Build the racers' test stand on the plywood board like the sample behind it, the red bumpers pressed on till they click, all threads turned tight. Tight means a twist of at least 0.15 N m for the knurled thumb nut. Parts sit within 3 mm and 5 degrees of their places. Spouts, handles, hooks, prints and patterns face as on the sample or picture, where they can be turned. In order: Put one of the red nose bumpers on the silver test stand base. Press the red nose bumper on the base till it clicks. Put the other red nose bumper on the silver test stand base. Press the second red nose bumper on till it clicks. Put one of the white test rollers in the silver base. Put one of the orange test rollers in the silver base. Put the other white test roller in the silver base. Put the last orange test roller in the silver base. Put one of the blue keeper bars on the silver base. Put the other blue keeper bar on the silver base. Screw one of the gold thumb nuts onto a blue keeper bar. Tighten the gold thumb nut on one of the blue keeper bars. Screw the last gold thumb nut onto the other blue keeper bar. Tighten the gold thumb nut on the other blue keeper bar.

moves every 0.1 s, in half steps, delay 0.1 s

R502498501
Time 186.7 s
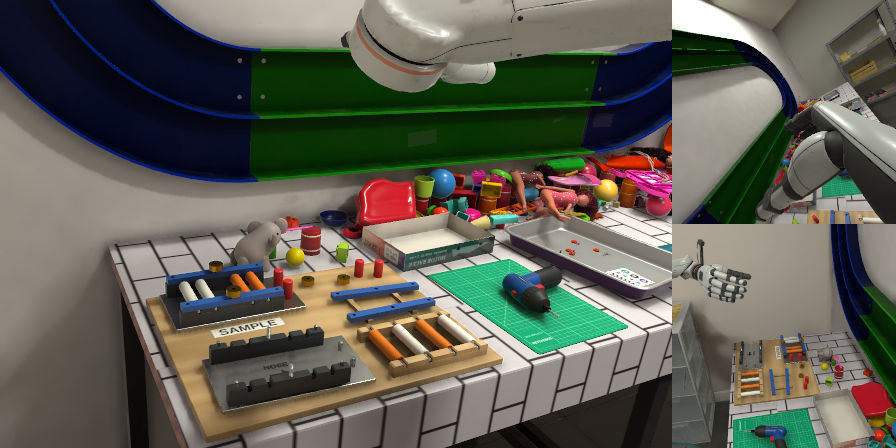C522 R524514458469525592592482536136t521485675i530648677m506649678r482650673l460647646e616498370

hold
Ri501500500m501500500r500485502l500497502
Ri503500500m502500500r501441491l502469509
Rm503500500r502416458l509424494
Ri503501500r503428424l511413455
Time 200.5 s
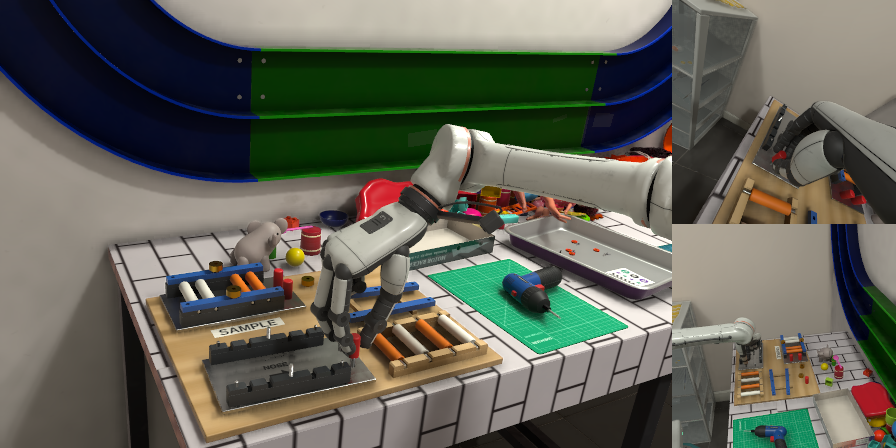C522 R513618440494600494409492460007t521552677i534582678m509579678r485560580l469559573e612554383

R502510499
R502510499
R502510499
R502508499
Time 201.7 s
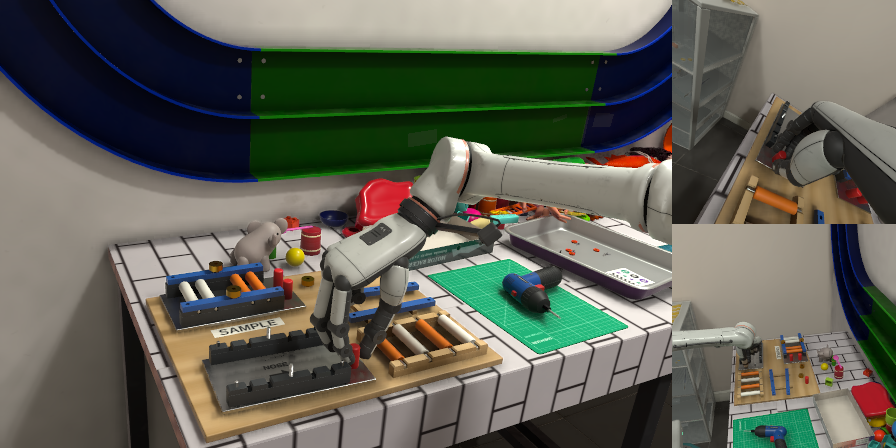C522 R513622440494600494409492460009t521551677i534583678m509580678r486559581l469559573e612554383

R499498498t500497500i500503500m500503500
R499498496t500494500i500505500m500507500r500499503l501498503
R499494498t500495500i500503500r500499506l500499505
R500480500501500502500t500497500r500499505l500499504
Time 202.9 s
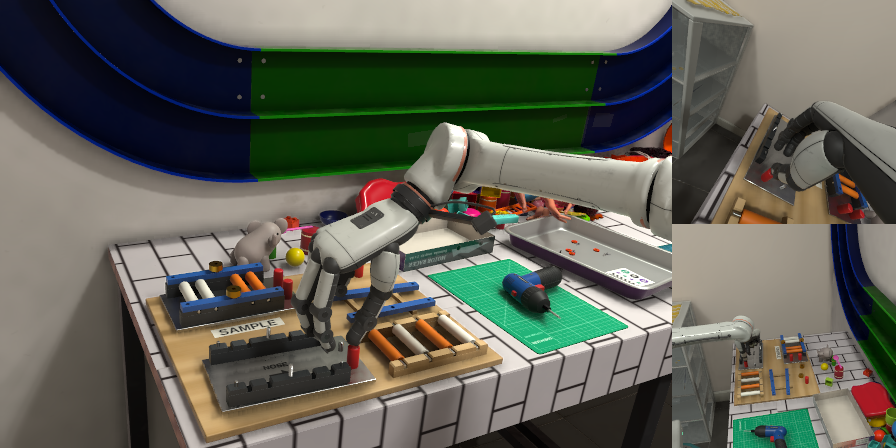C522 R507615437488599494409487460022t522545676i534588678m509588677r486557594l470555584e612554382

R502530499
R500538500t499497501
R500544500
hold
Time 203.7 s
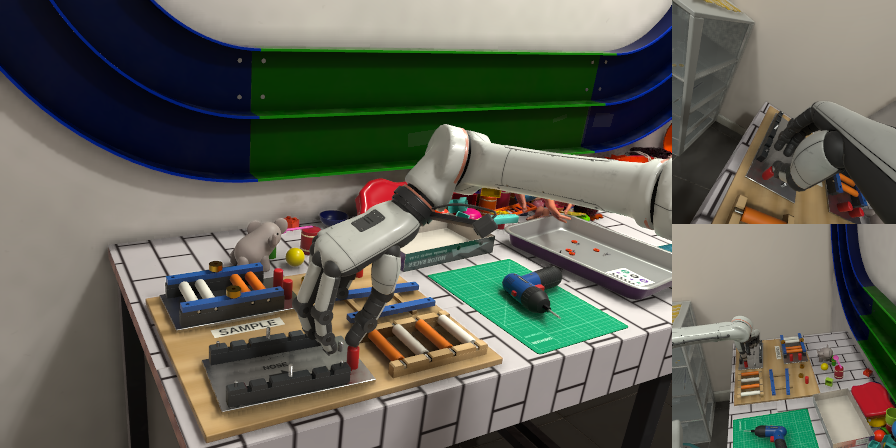C522 R508615437489599495409488460019t521547676i534588678m509588677r486557594l469555585e612554382

R500478500t500493502
R502480501
R502488501t500502499
R502498499t500504499
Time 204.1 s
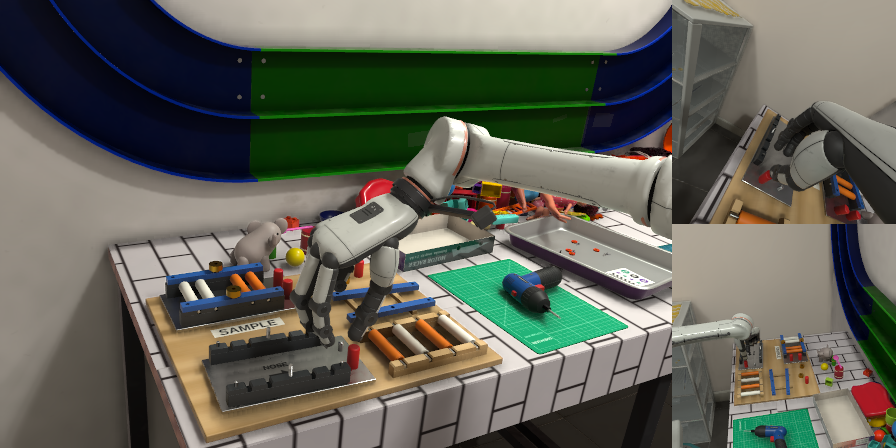C522 R507612437488599494409487460027t521540678i534588678m509588677r486557594l469555585e612554382

Rt500504499
R503496503
R504484520500508500500
R508474541499518498500
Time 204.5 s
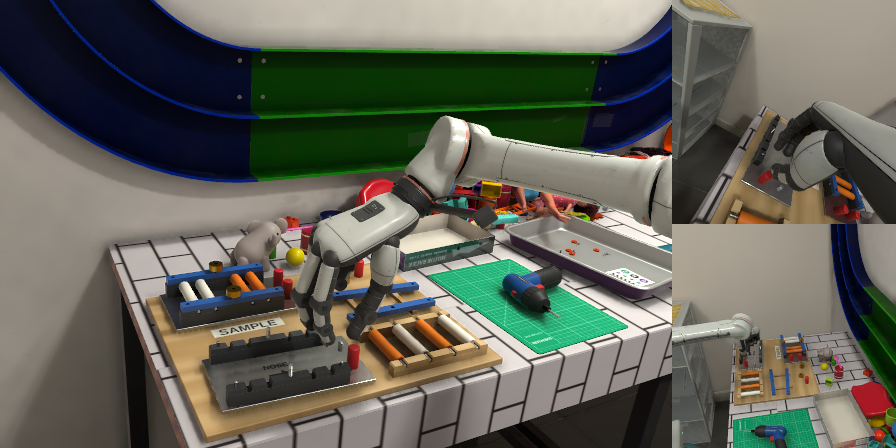C522 R507612437488599494409486461023t521544677i534588678m509588677r486557594l469555585e612554382

R513478571499526498500
R517490597501530498500
R518498609502532499500
R519500611502534499500
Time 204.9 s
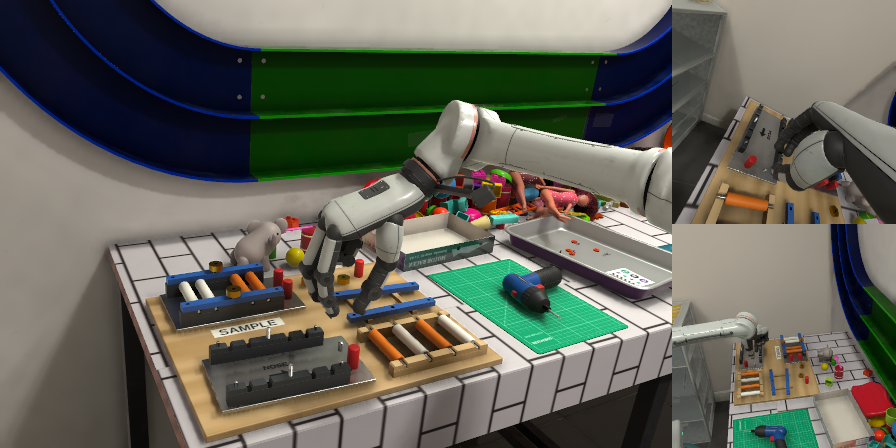C522 R510608454489599496403488479023t521544677i534588678m509588677r486557594l469555585e610555388

R518500609501534498500
R518498607501532498500
R516498610504532499500
R517500612504534499500
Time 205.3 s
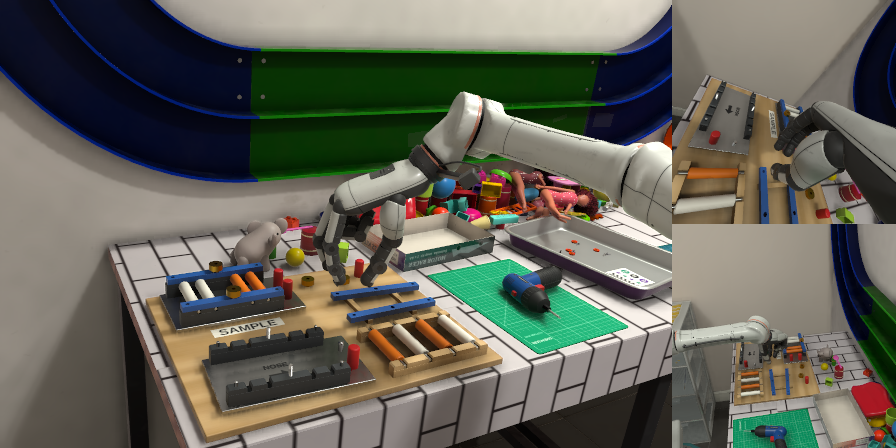C522 R513608478490599498401490503023t521544677i534588678m509588677r486557594l469555585e607559397

R516500610504534499500
R518500609504534499500
R518502607504532499500
R516510604503532497500
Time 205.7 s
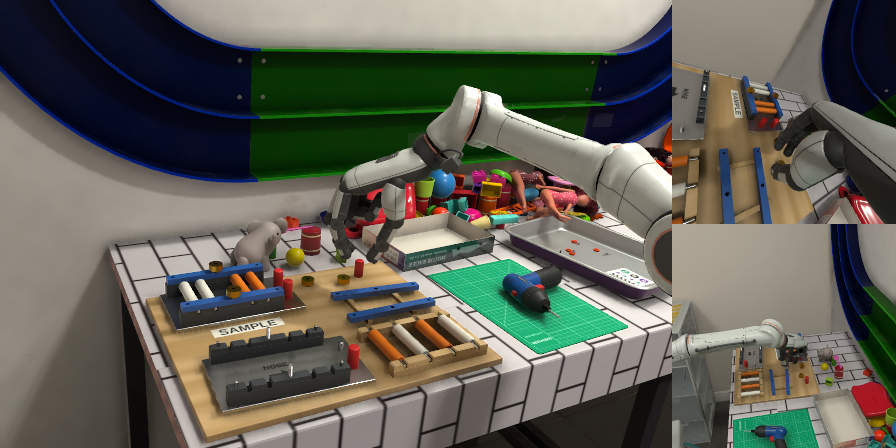C522 R517608502491600501404491528023t521544677i534588678m509588677r486557594l469555585e603565409

R511530572504520499500
R506544540
R503534516504502501500
hold
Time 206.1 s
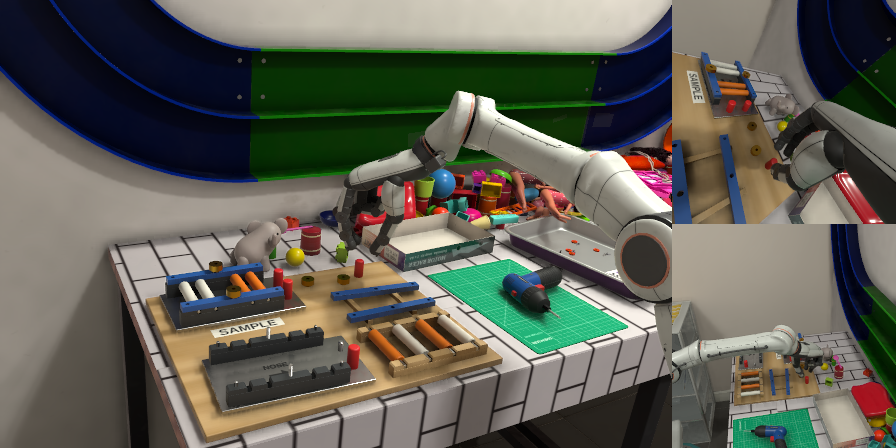C522 R519615516492600502408492539023t521544677i534588678m509588677r486557594l469555585e602568415

hold
hold
R498516499502500499500
R497532497
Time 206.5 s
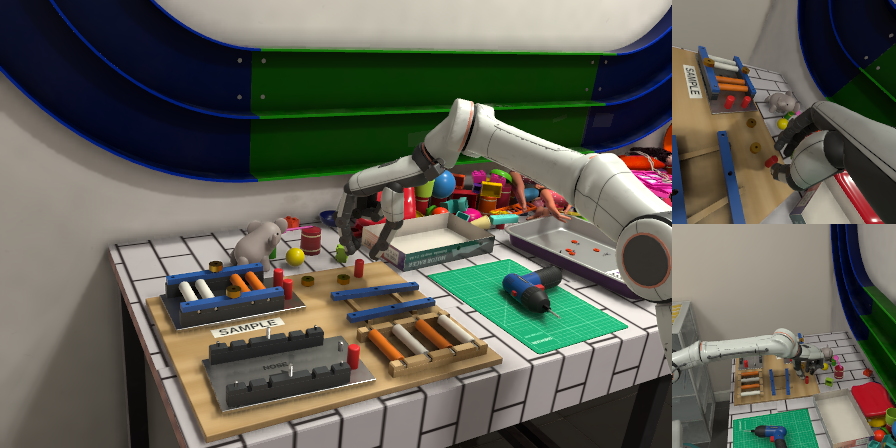C522 R519616516492600503408491539023t521544677i534588678m509588677r486557594l469555585e602567414

R497534497
R499522498502500499500t500504500i500497500m500498501
R499512498t500506500i500494500m500496501
Rt500506500m500495500
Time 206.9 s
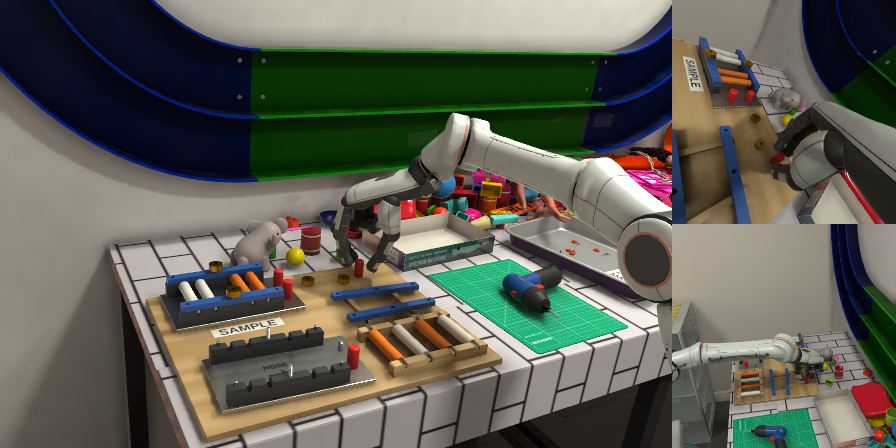C522 R518623516493600504408492539020t521546677i534587678m509587678r486557594l469555585e602567413

Rt500506500i500494500m500494500
R502498499t500506500i500494500m500494500
Rt500506500i500494500m500495500
Rt500503499i499498499m500499499
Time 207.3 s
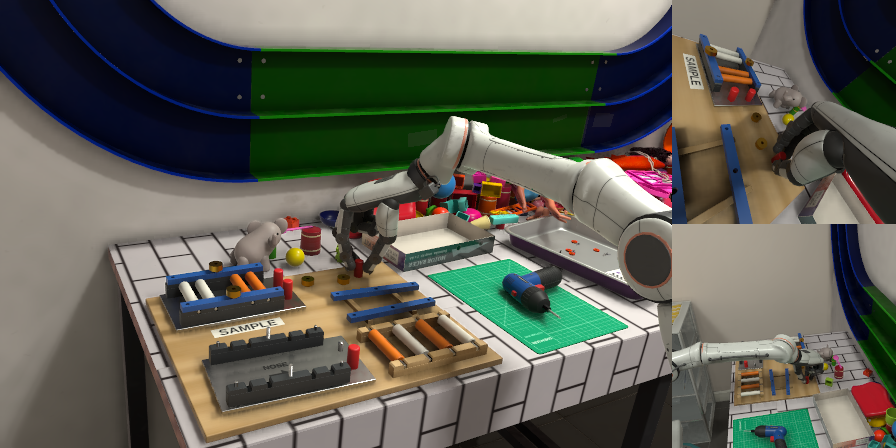C522 R518623516493600504408492539008t521551678i534581679m509581679r486557594l469555585e602567413

Rt501507497i499497498m500498498r500500499l501500499
Rt501511496i498496498m500496497r500500496l501501496
R501494498i499495498
R501472498r500500496l501501496
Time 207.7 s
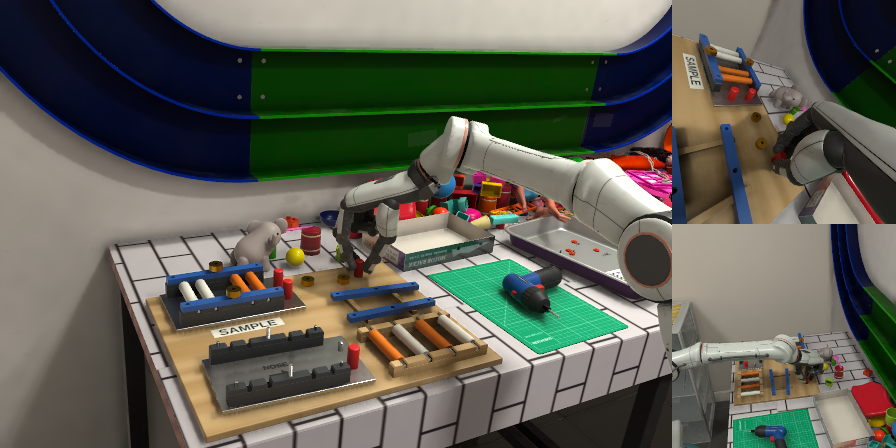C522 R518623516493600504408492539007t521552677i534581678m509581678r486557591l470556582e602567413

R500448492500498500500t501509497r500500496l501501496
R495440464500486500500r500500496
R491448434500474500500t501508498r500501496l500501497
R488468412500466500500i499496499m500497499r500501496l500501497
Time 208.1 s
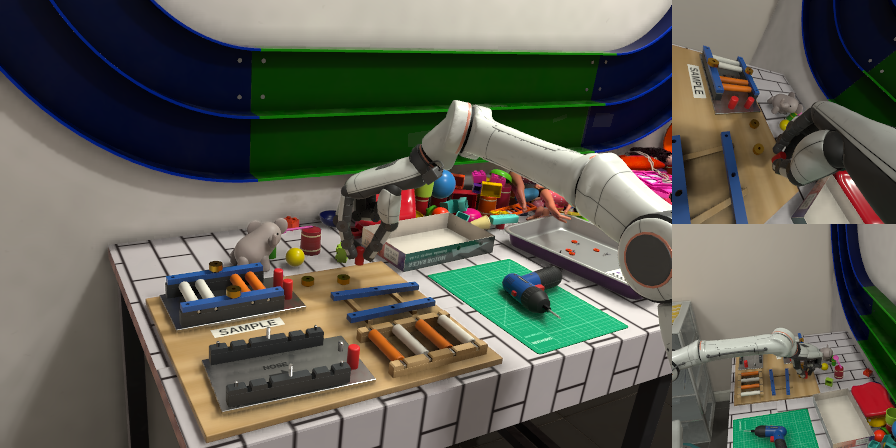C522 R517614511492600504406492533007t521552677i534580678m509581678r486557586l470557578e602565410

R488488403498464499500r500501496l500501497
R487498400498464499500
R487500400498464499500r499501497l500501498
R486500398498462499500r499502498l500501498
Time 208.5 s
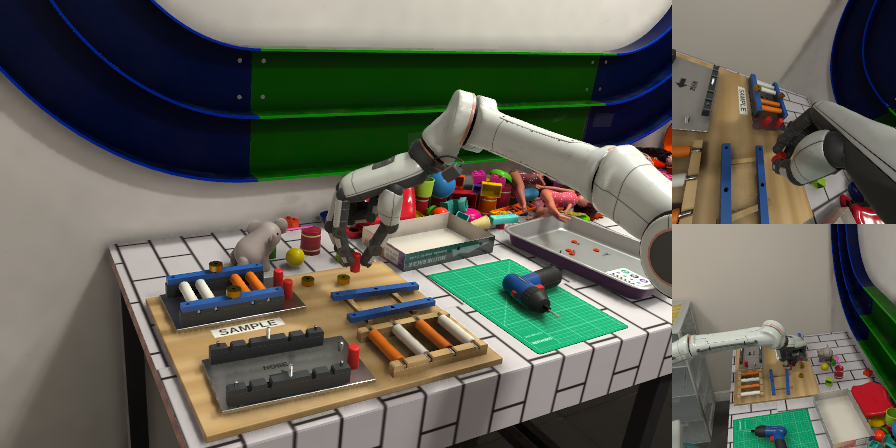C522 R514611491492600503401492507007t521552677i534581678m509581678r486558582l470558574e605561402

R484500398496462499500
R487498400496464499500r500502499
R487500400496464499500
R486500398498462499500
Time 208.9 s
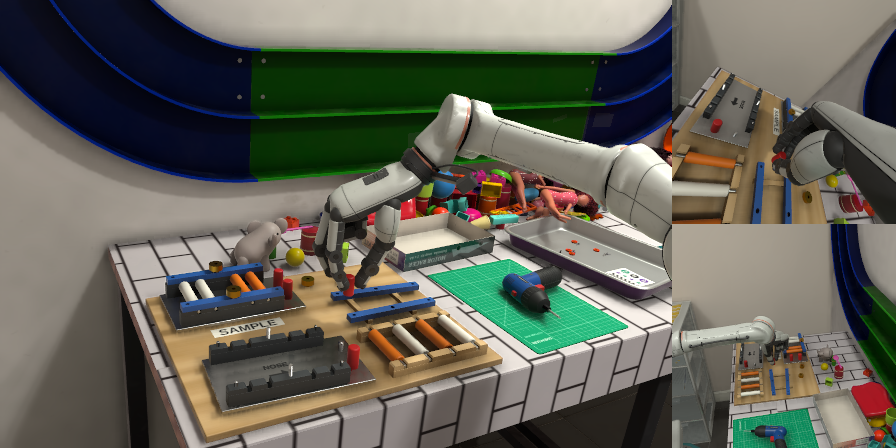C522 R511611469492600500402492481007t521552677i534581678m509581678r486560580l469559573e606558395

R487504402498464499500
R490516424496476499500
R494526452496490499500
R499520475
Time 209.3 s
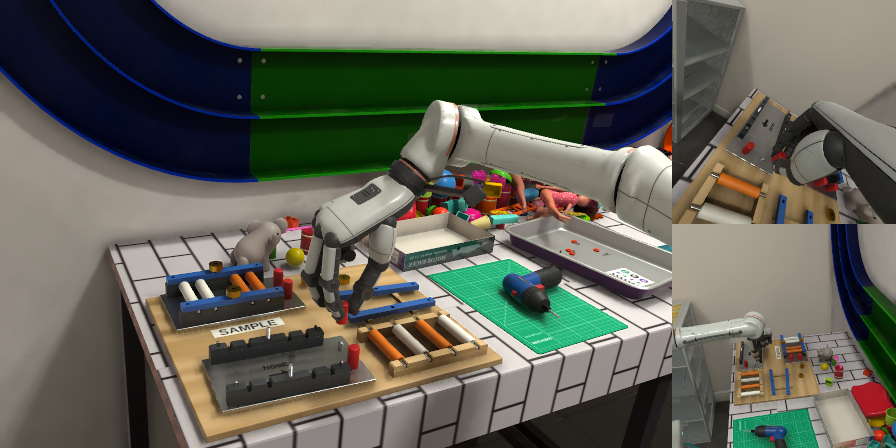C522 R509613451493600498408493460007t521552677i534581678m509581678r486561580l469559573e607556390

hold
hold
R502500501
hold
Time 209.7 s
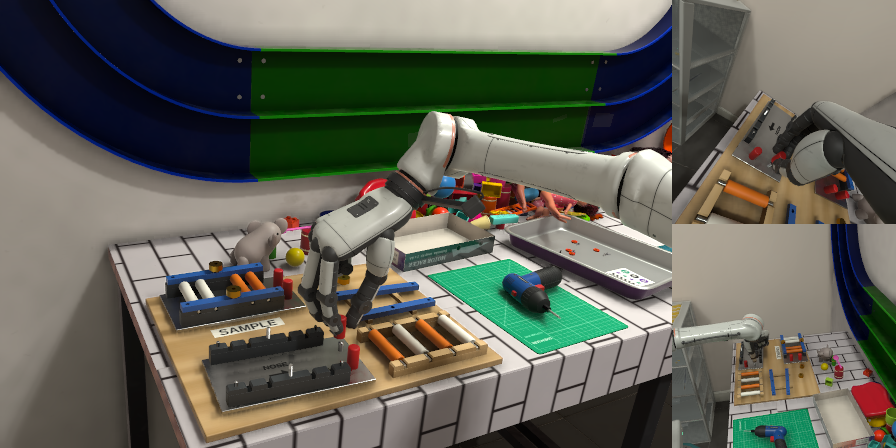C522 R508615449493600497409493460007t521552677i534581678m509581678r486561580l469559573e607556389

hold
R502500499
R504504499500498500500
R506508500
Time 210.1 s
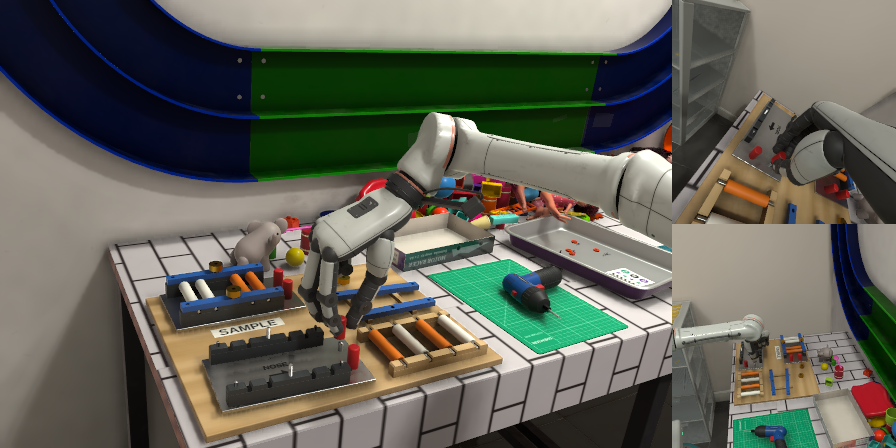C522 R509616449493600497409493460007t521552677i534581678m509581678r486561580l469559573e607556389

R506510500
R504508499
R502508499
R502510499
